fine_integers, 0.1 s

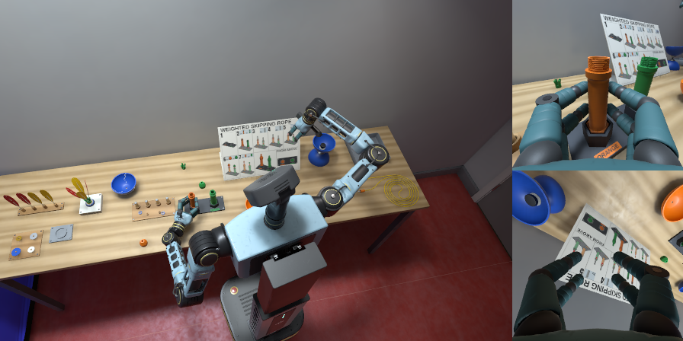R 492 -346 322, 24 10 -97, -39 92 0, 42, tips 19 -29 131, 19 29 131, -19 29 131, -19 -29 131. L 465 203 84, 75 -66 -2, -66 -75 0, 20, tips 19 19 130, 19 -17 130, -19 -18 131, -19 18 131. Base. Camera -336 275 1541, 49 -25 -84, -39 -92 4
49214,-34560,32172,-5753,28228,699,4190,1889,-2891,13125,1857,2919,13086,-1857,2891,13071,-1857,-2931,13064,46536,20349,8386,18180,-6899,17827,1973,1855,1864,13021,1857,-1729,13045,-1857,-1755,13063,-1857,1839,13083,0,0,0

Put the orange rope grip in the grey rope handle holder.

49217,-34537,32177,-5758,28236,684,4169,1888,-2888,13128,1857,2900,13084,-1857,2869,13067,-1857,-2932,13059,46528,20300,7738,18196,-6902,17819,491,1857,-351,12050,1857,1872,10770,-1857,1877,10770,-1857,-1794,10847,1,12,-1
